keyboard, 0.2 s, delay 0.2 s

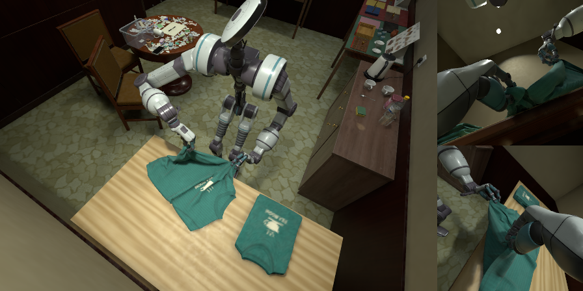R -142 1026 689, -7 99 -9, 86 1 -50, 0, tips 15 58 150, 30 71 156, 5 76 157. L 162 1181 639, -71 1 -71, 1 100 0, 0, tips 21 -53 150, 39 -66 153, 6 -68 153. Base. Camera 2012, 4 83 56, 100 -5 0

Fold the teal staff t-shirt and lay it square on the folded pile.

L> d4 r3 w3 thumb 0 -2 -1
